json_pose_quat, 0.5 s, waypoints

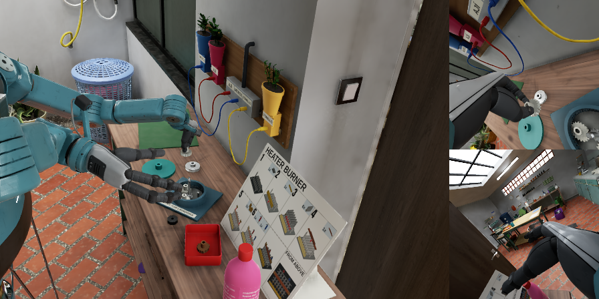R 508 -108 449, 92 30 -25, 31 -95 -3, 96, tips 15 -12 123, 21 106 124, 4 106 125. L 529 437 153, -12 5 -99, -39 -92 0, 1, tips 16 -36 124, 16 -59 125, 7 -45 63. Base. Camera 559 -697 877, 7 84 -54, 100 -6 5
{"right": {"position": [0.508, -0.108, 0.449], "rotation": [0.105, -0.781, -0.115, -0.604], "gripper": 0.096, "thumb": [0.015, -0.012, 0.123], "index": [0.021, 0.106, 0.124], "middle": [0.004, 0.106, 0.125]}, "left": {"position": [0.529, 0.437, 0.153], "rotation": [0.015, -0.978, 0.197, 0.066], "gripper": 0.001, "thumb": [0.016, -0.036, 0.124], "index": [0.016, -0.059, 0.125], "middle": [0.007, -0.045, 0.063]}, "base": [0.000, 0.000, 0.000]}

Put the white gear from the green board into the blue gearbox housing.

{"right": {"position": [0.508, -0.107, 0.449], "rotation": [0.106, -0.781, -0.115, -0.604]}, "left": {"position": [0.575, 0.346, 0.125], "rotation": [0.006, -0.995, 0.077, 0.068], "gripper": 0.000, "thumb": [0.017, -0.050, 0.119], "index": [0.018, -0.044, 0.120], "middle": [0.007, -0.044, 0.063]}}
